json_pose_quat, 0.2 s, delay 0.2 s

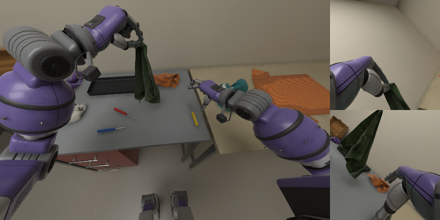R 466 -179 962, 39 18 -91, 82 38 42, 96, tips 16 -12 123, 23 104 125, 7 106 125, -10 40 66. L 507 42 1192, 58 -50 -64, -49 42 -76, 0, tips 15 -41 123, 18 -54 124, 7 -45 63, -10 -43 56. Base. Head -5 55. Camera 142 -6 1342, 57 -5 -82, -9 -100 0
{"right": {"position": [0.466, -0.179, 0.962], "rotation": [0.117, 0.527, 0.822, 0.183], "gripper": 0.096, "thumb": [0.016, -0.012, 0.123], "index": [0.023, 0.104, 0.125], "middle": [0.007, 0.106, 0.125], "ring": [-0.010, 0.040, 0.066]}, "left": {"position": [0.507, 0.042, 1.192], "rotation": [0.176, -0.380, 0.823, -0.383], "gripper": 0.000, "thumb": [0.015, -0.041, 0.123], "index": [0.018, -0.054, 0.124], "middle": [0.007, -0.045, 0.063], "ring": [-0.010, -0.043, 0.056]}, "base": [0.000, 0.000, 0.000], "head": [-0.086, 0.958]}

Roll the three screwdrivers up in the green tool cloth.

{"right": {"thumb": [0.016, -0.012, 0.124], "index": [0.023, 0.106, 0.125]}, "left": {"thumb": [0.018, -0.064, 0.112], "index": [0.020, -0.032, 0.113], "ring": [-0.010, -0.043, 0.055]}}
